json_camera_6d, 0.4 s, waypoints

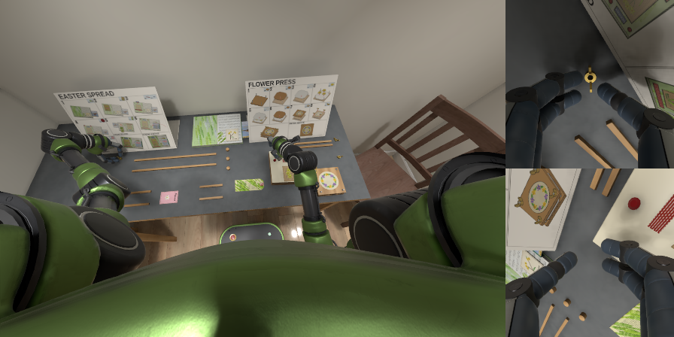R 97 -91 783, -14 -5 99, 55 82 12, 25, tips 0 -22 146, 12 20 147, -12 20 147. L -682 -60 848, 0 41 91, 57 -75 34, 16, tips 0 17 145, 12 -16 146, -12 -16 146. Base. Camera 781, 0 -41 -91
{"right": {"position": [0.097, -0.091, 0.783], "rotation": [0.821, -0.565, 0.088, 0.554, 0.824, 0.120], "gripper": 0.025, "thumb": [0.000, -0.022, 0.146], "index": [0.012, 0.020, 0.147], "middle": [-0.012, 0.020, 0.147]}, "left": {"position": [-0.682, -0.060, 0.848], "rotation": [-0.822, -0.523, 0.228, 0.570, -0.750, 0.336], "gripper": 0.016, "thumb": [0.000, 0.017, 0.145], "index": [0.012, -0.016, 0.146], "middle": [-0.012, -0.016, 0.146]}, "base": [0.000, 0.000, 0.000]}

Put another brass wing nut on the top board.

{"right": {"position": [0.098, -0.091, 0.782], "rotation": [0.821, -0.564, 0.088, 0.554, 0.824, 0.119], "gripper": 0.024, "thumb": [0.000, -0.022, 0.145], "index": [0.012, 0.020, 0.146], "middle": [-0.012, 0.020, 0.147]}, "left": {"position": [-0.682, -0.055, 0.857], "rotation": [-0.821, -0.522, 0.231, 0.571, -0.749, 0.336], "gripper": 0.015, "thumb": [0.000, 0.017, 0.145], "index": [0.012, -0.016, 0.146], "middle": [-0.012, -0.014, 0.146]}, "base": [0.000, 0.000, 0.000]}
